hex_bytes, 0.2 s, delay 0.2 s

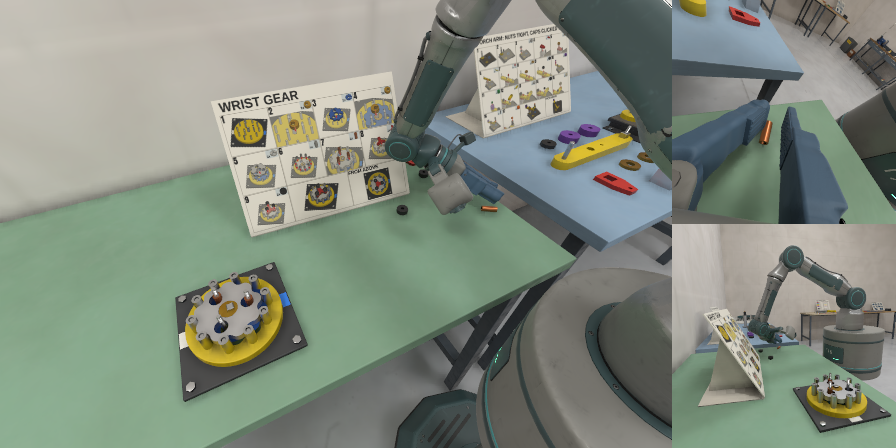R 353 445 552, 85 46 -26, -18 -21 -96, 20. Camera 499, -2 69 72, 100 4 0

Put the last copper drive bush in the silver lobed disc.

7757DE85E81B8067F2C7A
